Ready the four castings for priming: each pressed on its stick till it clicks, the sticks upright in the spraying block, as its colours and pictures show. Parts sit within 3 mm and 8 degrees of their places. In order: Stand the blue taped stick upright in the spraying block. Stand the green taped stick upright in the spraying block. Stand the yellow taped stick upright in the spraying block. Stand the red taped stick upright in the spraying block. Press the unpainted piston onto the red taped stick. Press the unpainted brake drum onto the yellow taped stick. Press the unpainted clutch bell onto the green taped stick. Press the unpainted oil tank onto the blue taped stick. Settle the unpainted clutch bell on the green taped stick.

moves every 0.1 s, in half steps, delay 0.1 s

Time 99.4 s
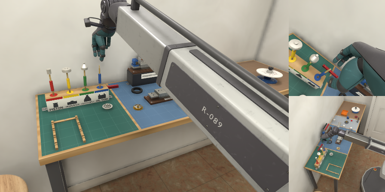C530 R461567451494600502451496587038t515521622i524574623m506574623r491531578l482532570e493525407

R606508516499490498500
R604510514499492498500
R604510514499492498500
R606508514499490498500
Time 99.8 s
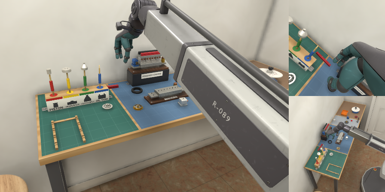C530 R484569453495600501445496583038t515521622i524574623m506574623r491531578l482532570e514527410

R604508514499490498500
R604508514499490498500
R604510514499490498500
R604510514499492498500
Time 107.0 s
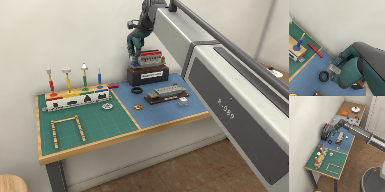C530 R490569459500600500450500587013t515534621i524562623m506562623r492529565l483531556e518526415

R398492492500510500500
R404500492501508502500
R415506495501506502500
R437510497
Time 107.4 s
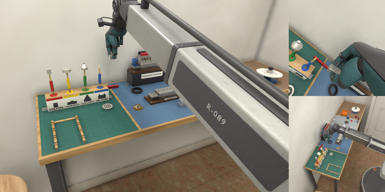C530 R468568457500600500456500590013t515534621i524562623m506562623r492529565l483531556e497524413

R458512497
R481508499500500500500
hold
hold
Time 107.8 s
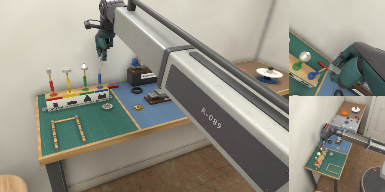C530 R460570457501600500457500590013t515534621i524562623m506562623r492529565l483531556e487526413

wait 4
R504498501
hold
Rt501518493r500500498
hold
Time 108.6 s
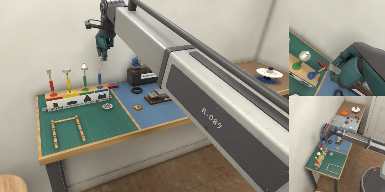C530 R460570457500600500457500590013t515534621i524562623m506562623r492529565l483531556e488526413

R494504500501504502500
R482512497501508502500
R480516495499508502500
R484514494
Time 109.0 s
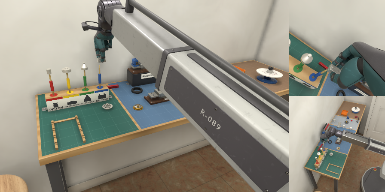C530 R458572456499600500460500592013t514534622i524561623m506562623r492529564l483531556e486527412

R491512496500500500500
R499508502
R504506505
R504504505
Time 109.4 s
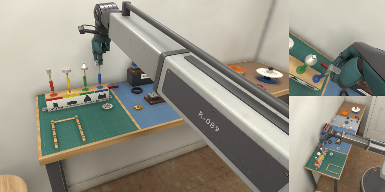C530 R456575456499600500461500592013t514534622i524561623m506562623r492529564l483531556e483530411

R502504506
R503504503
R502504501
hold
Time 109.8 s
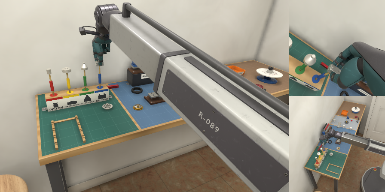C530 R456576456499600500461500592013t514534622i524561623m506562623r492529564l483531556e484531412

hold
hold
hold
R501502498
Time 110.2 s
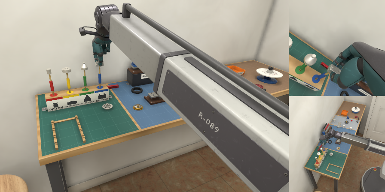C530 R456576456499600500461500592013t514534622i524561623m506562623r492529564l483531556e484531412

R501504496
R500502494
R498502492
R498506494
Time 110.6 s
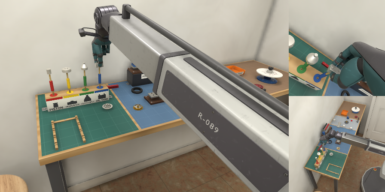C530 R456577455499600500461500592013t514534622i524561623m506562623r492529564l483531556e484532411

R501510498
R502508499
R502510501
hold
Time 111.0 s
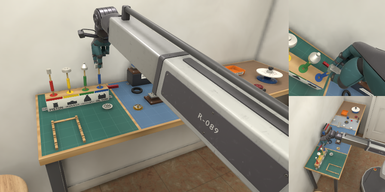C530 R455578454499600500461499592013t514534622i524561623m506561622r492529564l483531556e483533410

hold
R501500504
R501492504
R501488502502500506500
R504484501503500512500
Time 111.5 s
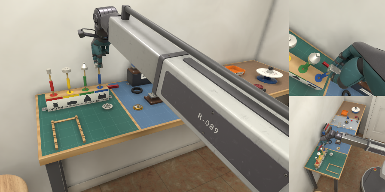C530 R455577455499600500461500592013t514533622i524561622m506561622r492529564l483531556e483532410

R504488501
hold
hold
hold
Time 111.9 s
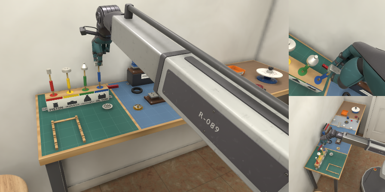C530 R455575455494600501461497592013t514533622i524561622m506561622r492529564l483531556e485532409

R502506499t501517494m500491496
R502512499t500513496i499492498m501493497
R502512501t500511497i499493499m501494498
R502508501t501509497i499495499m500495498
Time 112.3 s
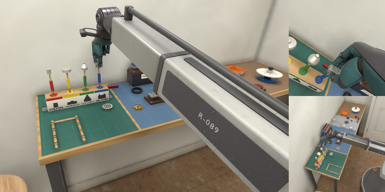C530 R455577454494600501461497592013t513533622i524561622m507562622r492529564l483531556e485533409

Rt501508498i499496499m499496499
Rt502508498
R501500502t502507498i499497500l501500501
Rm500496499r499501499l501500502
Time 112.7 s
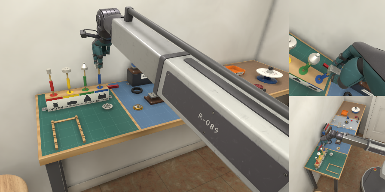C530 R455577454494600501461497592014t513532622i523560622m506562623r492529564l483531556e485534409

Ri500498500m500497499r499501500
Rt502507498l500500503
Rr500501500
R501500502l501500503
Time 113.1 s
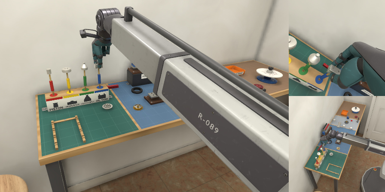C530 R455577455494600501461497592014t514532622i524561623m506562623r492529565l483531558e485534409

Rt501506498r500500501l501500503
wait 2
Rt501504499i500499500m500498499l500500501
Rt500501500m500499500l500500499
Rt500499500i500501500m500501500
hold
Rt500499500i500501500m500501500
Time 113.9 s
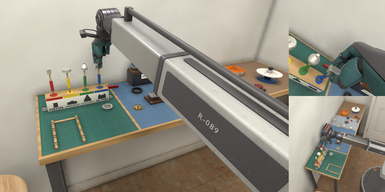C530 R455577455494600501461497592017t514531622i524562623m506563623r492529567l483531559e485533409

Rt500499500i500502500m500502500
Rt500496500i500504500m500504500
Rt501493500i500508500m500507500r500500503l500501504
R502500501t501491500i500510500m500509500r500500505l500501505
Rt501493500i500509500m500508500r500500506
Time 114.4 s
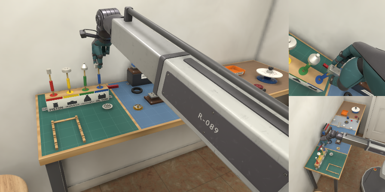C530 R455577455494600501461497592028t514526622i524568623m506569623r492529569l482531561e485534409

Rr499500505l500500506
R501500502r499502506l500501507
Rr500501503l500501502
Rr500501502l500501502
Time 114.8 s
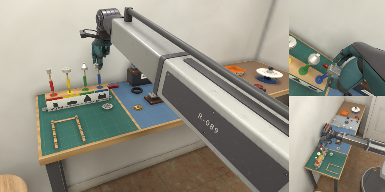C530 R455578455494600501461497592040t515520622i524575623m507575623r491530577l482532568e485534409

Rl500501502
Rl500500503
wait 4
R502492501
R502478501
R505460496
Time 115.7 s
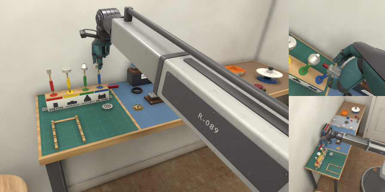C530 R455577455494600501461497592040t515520622i524575623m507575623r491531578l482532570e485533409

R513444486
R527440471499498498500
R546456450499496496500
R557468436498496494500
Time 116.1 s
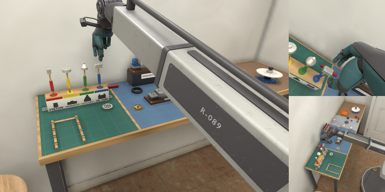C530 R458566451495600501461497592040t515520622i524575623m507575623r491531578l482532570e488524406

R557474436498496494500
R549478445498496494500
R535484461
R521492479497498497500
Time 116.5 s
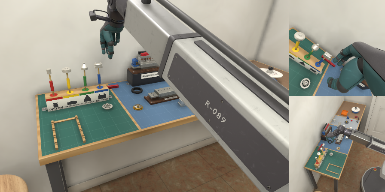C530 R470559436499600501458499591040t515520622i524575623m507575623r491531578l482532570e499518392

R510498493
hold
hold
R490502509t500499500i500501500m500501500
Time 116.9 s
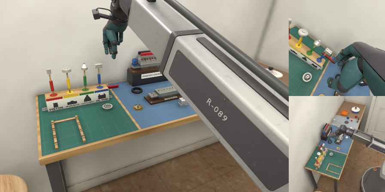C530 R472559434500600500457500590040t515520622i524575623m507575623r491531578l482532570e500517391

R475504515
R457508523
R440512530
R427516535
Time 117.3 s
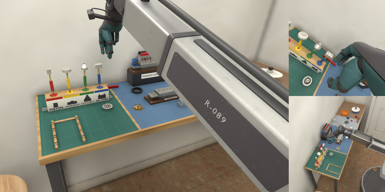C530 R466560437500600500457500590042t515519622i524576623m507576623r491531578l482532570e494518394

R422516539
R422520539
R427526535
R451534524
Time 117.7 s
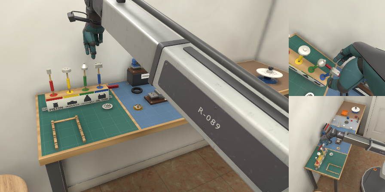C530 R449564445501600499457501590042t515519622i524576623m507576623r491531578l482532570e478521403

R477544513
R493546504
R500542500
R502534499
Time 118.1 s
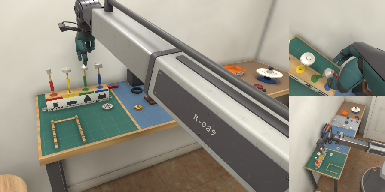C530 R441573449500600499457501590042t515519622i524576623m507576623r491531578l482532570e471528406

R502526501
hold
R502502501
hold
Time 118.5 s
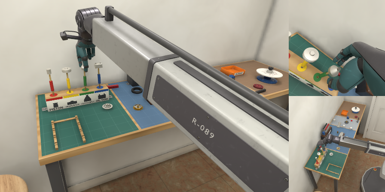C530 R441579449500600500457500590042t515519622i524576623m507576623r491531578l482532570e472533406

hold
R502498499
R502496499
hold
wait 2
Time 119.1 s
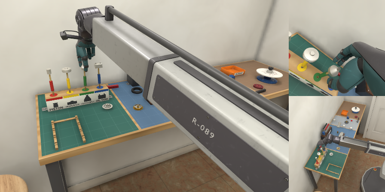C530 R441578449500600500457500590042t515519622i524576623m507576623r491531578l482532570e472533406

Rt500504500i500496500m500496500
Rt500506500i500495500m500494500
Ri500495500m500494500
Rt500505500i500495500m500494500
Rt500504500i500495500m500494500
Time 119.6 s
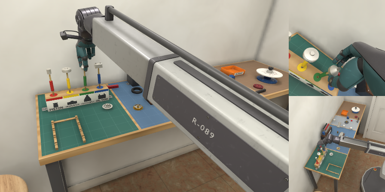C530 R441578449500600500457500590031t515525622i524571623m507570623r491531578l482532570e472533406

Rt500505500i500495500m500494500
Rt500505500i500495500m500494500
Rt500500499i500495500m500499500
Rt500502499i500497500m500498499
